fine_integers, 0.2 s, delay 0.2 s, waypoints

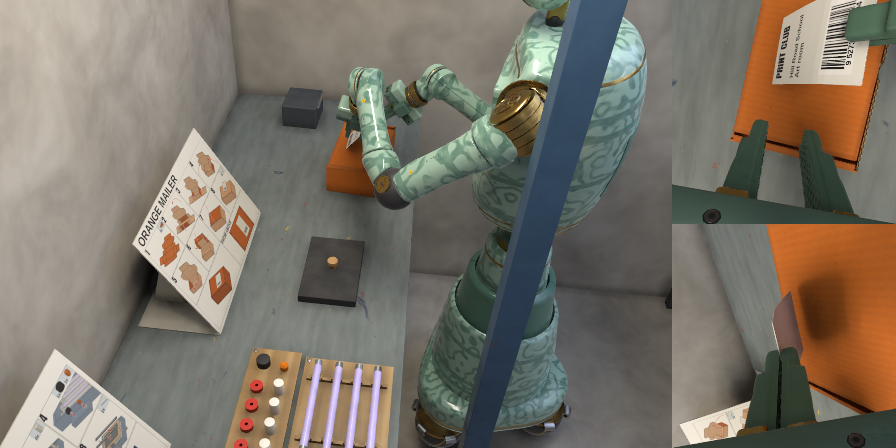R 457 -109 978, 75 15 -64, -63 -13 -77, 0. L 480 -11 983, 23 -30 -93, -97 -17 -18, 26. Base. Camera -17 1361 1968, 28 -69 -67, -93 -38 1
45664,-10864,97824,-18358,14984,-7011,29,47967,-1101,98315,22712,-19719,5792,2614,0,0,0

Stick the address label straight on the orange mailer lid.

46259,-11250,96292,-18345,14966,-6976,0,48335,-2032,97802,22710,-19737,5737,2353,33,28,-4
